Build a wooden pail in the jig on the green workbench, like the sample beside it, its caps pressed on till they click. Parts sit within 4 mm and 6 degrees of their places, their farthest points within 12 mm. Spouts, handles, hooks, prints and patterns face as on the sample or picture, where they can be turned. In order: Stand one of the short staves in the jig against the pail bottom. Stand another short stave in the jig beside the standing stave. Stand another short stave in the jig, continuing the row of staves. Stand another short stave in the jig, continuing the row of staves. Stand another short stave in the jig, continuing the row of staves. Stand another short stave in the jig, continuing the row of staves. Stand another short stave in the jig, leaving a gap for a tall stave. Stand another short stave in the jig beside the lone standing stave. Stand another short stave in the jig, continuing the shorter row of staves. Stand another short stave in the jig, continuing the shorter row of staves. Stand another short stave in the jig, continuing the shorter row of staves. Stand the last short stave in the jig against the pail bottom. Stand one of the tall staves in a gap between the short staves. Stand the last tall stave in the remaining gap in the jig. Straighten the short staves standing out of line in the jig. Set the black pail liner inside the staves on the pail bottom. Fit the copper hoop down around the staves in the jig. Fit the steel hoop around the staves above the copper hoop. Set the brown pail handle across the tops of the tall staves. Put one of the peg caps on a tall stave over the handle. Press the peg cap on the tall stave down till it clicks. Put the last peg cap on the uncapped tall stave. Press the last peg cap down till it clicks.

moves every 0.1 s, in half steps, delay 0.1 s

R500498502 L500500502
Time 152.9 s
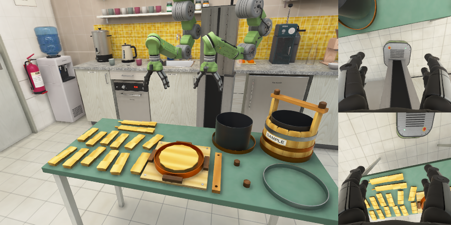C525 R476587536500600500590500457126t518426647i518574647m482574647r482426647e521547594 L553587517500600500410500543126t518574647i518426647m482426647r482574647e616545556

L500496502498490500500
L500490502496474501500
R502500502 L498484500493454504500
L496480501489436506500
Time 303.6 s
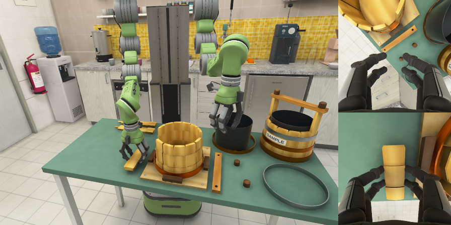C525 R458632420501600500597499474038t518472646i518527646m482527646r482473646e449559497 L545583398497600497579504561034t519525647i518475647m482475647r482525647e545546473

R514444526517514482500 L415506599487498517500
R520458536529520473500 L413508599487498517500
R527466547540526467500 L413510599487496517500
R532468554547530463500 L413508597488496519500
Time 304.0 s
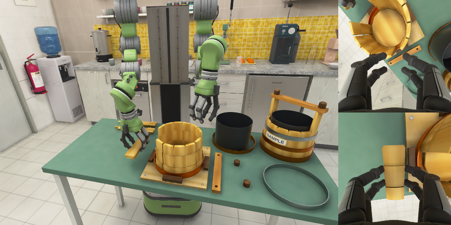C525 R461620426513599510593492465038t518473646i518527646m482527646r482473646e448555496 L527584417487598487577519561034t519525647i518475647m482475647r482525647e542557495

R536470560551532462500 L411508599488498519500
R536468562554530466500 L414508601487498517500
R537468564558528467500 L414508603487498517500
R535468558557526469500 L415508599488498519500
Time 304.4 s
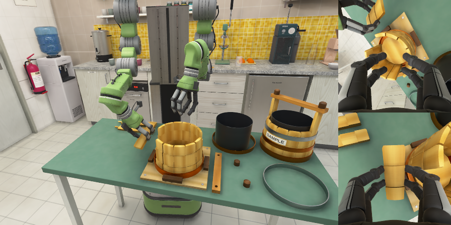C525 R469613438541583536580486441038t518473646i518527646m482527646r482473646e445548492 L509586437476594477573534560034t519525647i518475647m482475647r482525647e544565517

R534472550552520474500 L418508594490498519500
R527480541543514480500e492478473 L429508579491500516500e531498538
R519486531531510485500 L449506558493500514500e547492535
R510492518518506490500 L469504537e534490523
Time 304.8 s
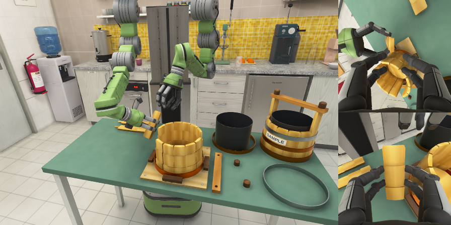C525 R476607449561557554568496427038t518473646i518527646m482527646r482473646e443541486 L492587456466589469567546558034t519525647i518475647m482475647r482525647e553566532

R504494507507502496500
hold
R500498502 L498500502
hold
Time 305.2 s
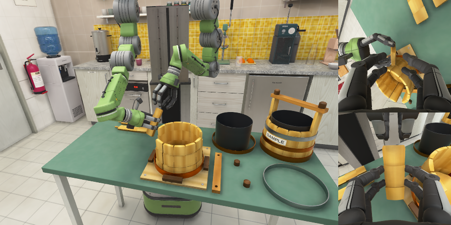C525 R478606451565550557566500425038t518473646i518527646m482527646r482473646e442540484 L488588460463587467566550557034t519525647i518475647m482475647r482525647e557564535

hold
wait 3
R503498503
hold
hold
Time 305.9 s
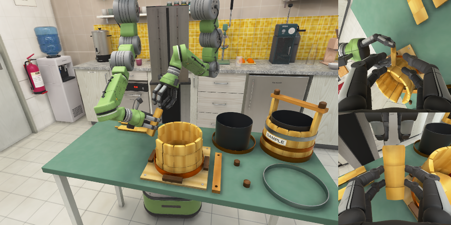C525 R478606452565550557566500425038t518473646i518527646m482527646r482473646e443540484 L488588460462587467566550557034t519525647i518475647m482475647r482525647e557565535

hold
L492516493498500500500t500494500i500506500m500505500r500495500
L484532485496500501500
L485530487t500494500i500506500m500505500r500495500
L492520493t500494500i500506500m500505500r500495500
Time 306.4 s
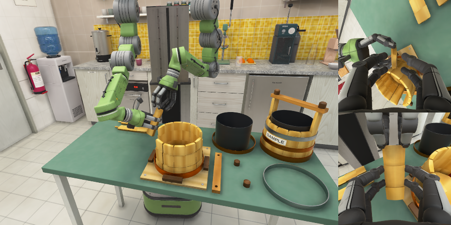C525 R478606452565550557566500425038t518473646i518527646m482527646r482473646e443540484 L486591459462586466565551556026t519521647i518478647m482478647r482522647e557565534

L498508498t500494500i500506500m500505500r500495500
Lt500494500i500506500m500505500r500495500
Lt500494500i500506500m500505500r500495500
R500500502 Lt500494500i500506500m500505500r500495500
